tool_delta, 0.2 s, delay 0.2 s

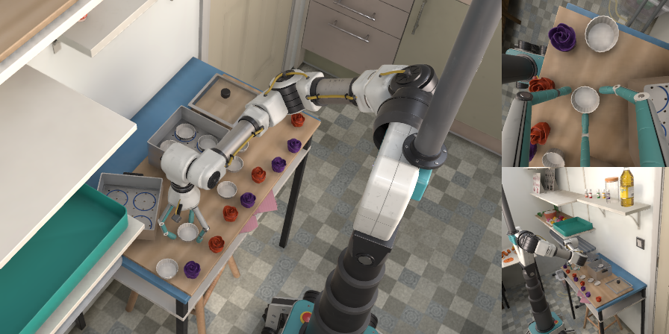R -43 1614 994, 7 100 -6, -77 9 63, 65, tips 0 -39 199, 34 19 200, -34 19 199. Base. Camera 1640, 6 79 60, 100 -8 0

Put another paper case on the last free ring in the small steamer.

R500500500500500500489t500506500i496497500m505498500 B500500500
